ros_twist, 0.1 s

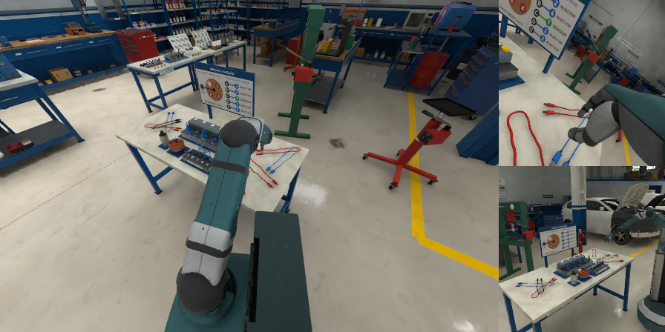R -66 -716 994, 8 -21 -97, -35 -92 17, 15, tips 15 26 125, 16 68 125, 7 43 74. Base. Head -85 45. Camera -53 92 1628, 6 -71 -71, -100 -9 0

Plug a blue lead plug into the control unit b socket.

twist: {linear: {x: 0.000, y: 0.000, z: 0.000}, angular: {x: 0.00, y: 0.00, z: 0.00}}
gripper: {position: 0.015}
thumb: {thumb_x: 0.000, thumb_y: 0.000, thumb_z: 0.000}
index: {index_x: 0.000, index_y: 0.000, index_z: 0.000}
middle: {middle_x: 0.000, middle_y: 0.000, middle_z: 0.000}
cmd_vel: {linear: {x: -0.326, y: -0.005}, angular: {z: 0.38}}
head: {pan: 0.00, tilt: 0.00}
